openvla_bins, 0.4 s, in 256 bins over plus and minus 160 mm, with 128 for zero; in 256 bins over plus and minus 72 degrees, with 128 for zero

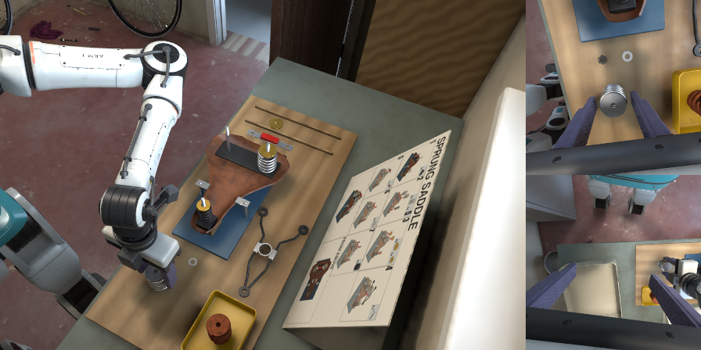R -395 143 479, -2 58 81, 61 -64 47, 128. L -215 200 847, -2 58 81, 89 38 -24, 60. Base. Camera 870, 2 -58 -81

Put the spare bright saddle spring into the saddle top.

128 128 128 128 128 128 255 128 128 129 128 128 128 70 128 128 128
